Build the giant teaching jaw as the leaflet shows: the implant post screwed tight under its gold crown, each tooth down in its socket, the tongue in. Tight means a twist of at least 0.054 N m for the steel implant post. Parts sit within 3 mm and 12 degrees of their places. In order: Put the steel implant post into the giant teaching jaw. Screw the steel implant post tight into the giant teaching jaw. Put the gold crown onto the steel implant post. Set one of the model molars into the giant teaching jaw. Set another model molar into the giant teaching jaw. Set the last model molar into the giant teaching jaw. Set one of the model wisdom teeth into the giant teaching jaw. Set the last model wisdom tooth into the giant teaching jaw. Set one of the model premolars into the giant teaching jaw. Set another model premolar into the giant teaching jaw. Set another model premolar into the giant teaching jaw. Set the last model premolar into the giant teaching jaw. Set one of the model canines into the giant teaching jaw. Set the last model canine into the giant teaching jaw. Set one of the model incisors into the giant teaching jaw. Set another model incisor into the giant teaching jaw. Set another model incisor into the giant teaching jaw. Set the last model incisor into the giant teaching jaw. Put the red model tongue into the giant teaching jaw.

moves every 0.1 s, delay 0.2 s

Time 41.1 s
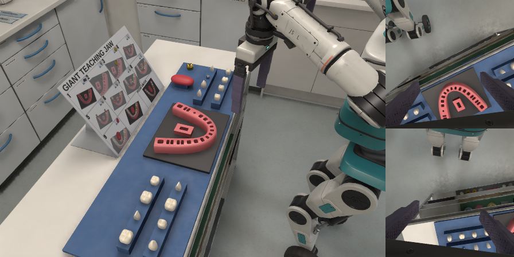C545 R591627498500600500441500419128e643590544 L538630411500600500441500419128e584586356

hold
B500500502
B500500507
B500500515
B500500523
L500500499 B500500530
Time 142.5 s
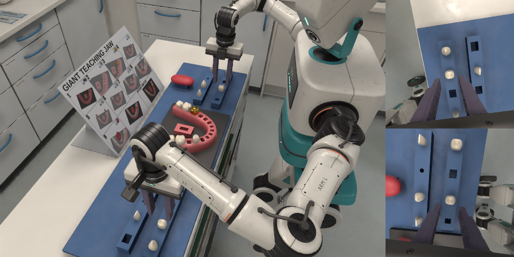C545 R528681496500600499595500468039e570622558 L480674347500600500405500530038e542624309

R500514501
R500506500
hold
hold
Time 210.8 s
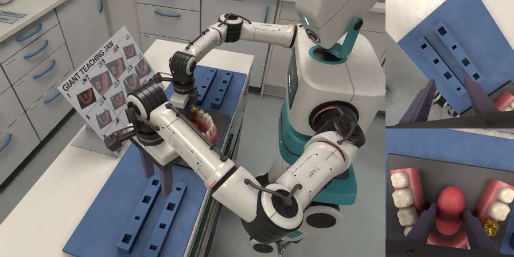C545 R492689440500600500531500595054e532625504 L479659360500600500432500573060e534618317

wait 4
R500500499500500500514
R500500499500500500511
hold
hold
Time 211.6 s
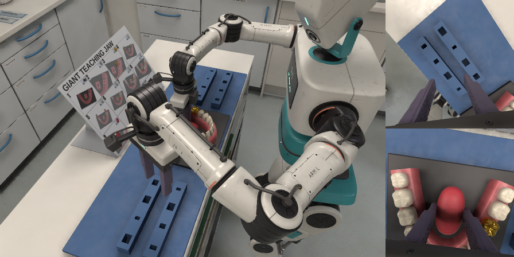C545 R492689440500600500531500595054e532625504 L479659360500600500432500573060e534618317

hold
hold
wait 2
R500497500
R500493500
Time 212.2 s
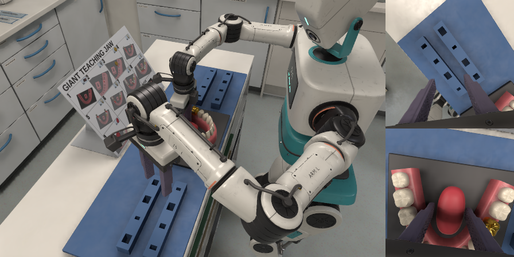C545 R492689440500600500531500595065e532625504 L479659360500600500432500573060e534618317

R500482500500500500540
R500469500500500500540
R500461500500500500540
R500458500500500500540
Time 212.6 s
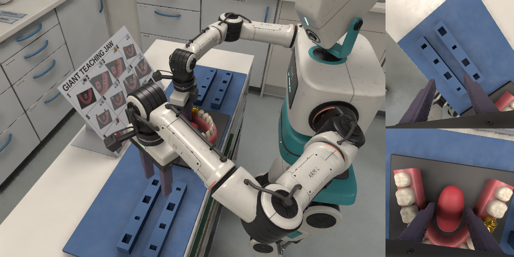C545 R492683440500600500531500595065e532622504 L478659360500600500432500573060e534618317

R500457500500500500540
R500457500500499500527e504475492
R501459500e506471491
R500460500e508469490
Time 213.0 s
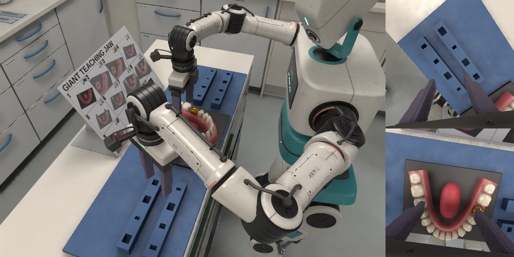C545 R492664440500600500531500595105e533612501 L479659360500600500432500573060e534618317

R500467500e507476491
R500479500
R500490500
hold
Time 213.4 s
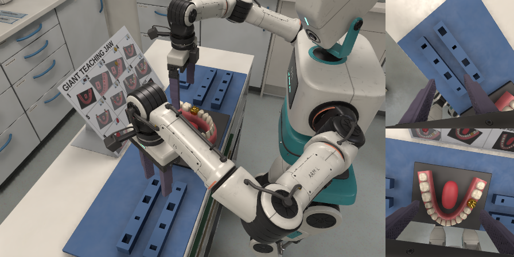C545 R492649440500600500530500595128e536602498 L479659360500600500432500573060e534618317

hold
hold
hold
hold
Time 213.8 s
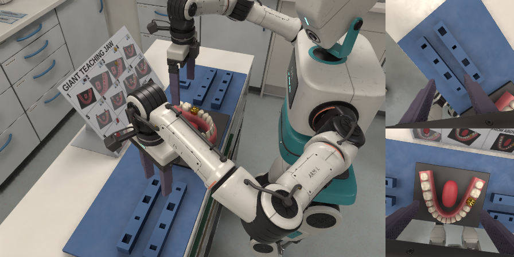C545 R492647440500600500530500595128e536602497 L479659360500600500432500573060e534618317

hold
hold
hold
hold
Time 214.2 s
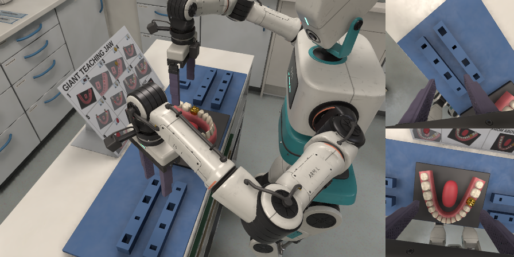C545 R492647440500600500530500595128e536602497 L479659360500600500432500573060e534618317

hold
hold
hold
hold
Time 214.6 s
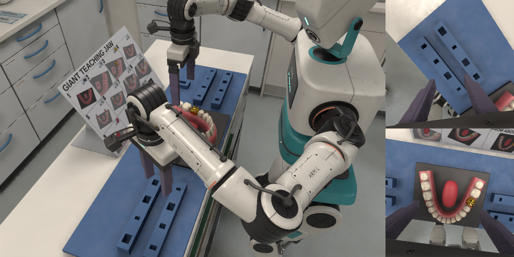C545 R492647440500600500530500595128e536602497 L479659360500600500432500573060e534618317

done
